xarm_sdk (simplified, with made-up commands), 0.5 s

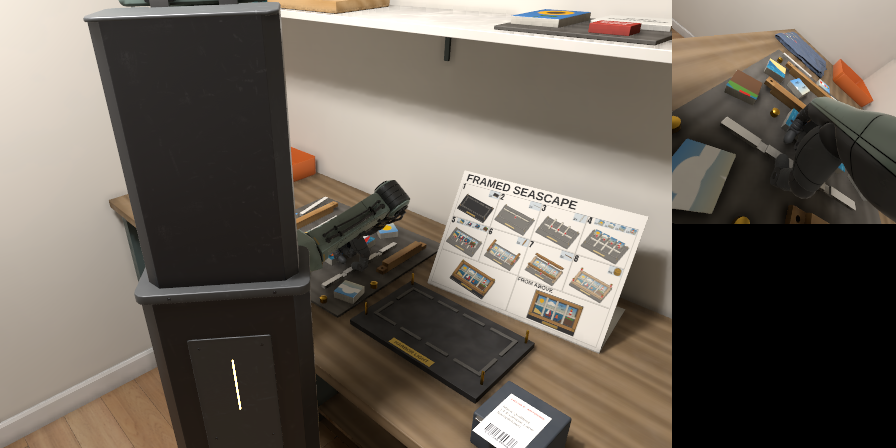R 356 -234 18, -1 -1 -100, 75 66 -1, 11, tips 22 35 129, 23 78 131, 8 52 90, -13 48 80. Base. Camera -825 -137 782, 88 -5 -47, -7 -100 -3
arm.set_servo_cartesian([356.2, -233.8, 18.1, -179.4, 0.0, 131.2])
arm.set_gripper_position(79)
arm.move_thumb(22.2, 35.2, 128.6)
arm.move_index(23.5, 77.5, 130.7)
arm.move_middle(7.9, 52.4, 90.1)
arm.move_ring(-13.4, 48.5, 80.0)
base.move(0.0, 0.0, 0.0)

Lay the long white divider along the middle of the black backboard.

arm.set_servo_cartesian([348.8, -240.9, 22.0, -179.6, 0.1, 131.1])
arm.set_gripper_position(81)
arm.move_thumb(22.3, 35.1, 128.6)
arm.move_index(23.2, 77.1, 130.8)
arm.move_middle(7.9, 52.5, 90.1)
arm.move_ring(-14.1, 48.5, 79.6)
base.move(-0.3, 0.0, 0.0)
